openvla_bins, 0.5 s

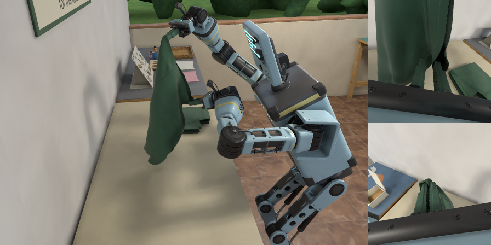R -75 -375 1426, -65 63 -42, -71 -31 64, 3. L 40 -99 1566, -83 10 55, 47 -42 78, 16. Base. Camera 1764, -3 -89 -46

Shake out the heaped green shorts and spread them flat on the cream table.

128 128 128 128 128 128 3 128 128 129 129 128 129 21 128 128 128
